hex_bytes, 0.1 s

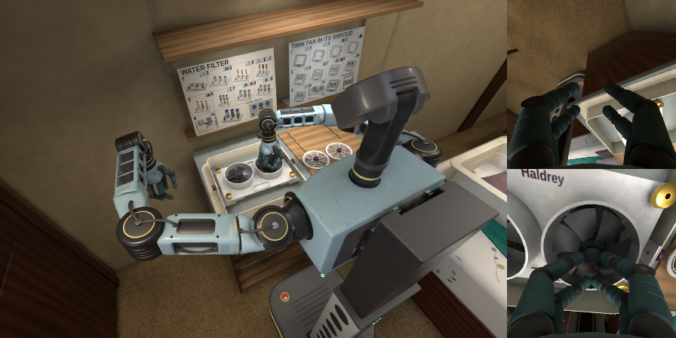R 35 736 735, 6 99 -9, 86 -1 52, 18, tips 19 -17 131, 19 18 131, -19 6 128, -19 -7 127. L -345 650 536, 17 99 -1, 8 0 100, 32, tips 19 24 131, 19 -24 131, -19 -24 131, -19 24 131. Base. Camera 828, -4 72 70, 100 6 0

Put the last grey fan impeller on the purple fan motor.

803800826800800800F7E80081A7F38007DA7F38007DA7F38008267F3800800800800800800B62800800800800800800800800800800800800800800800
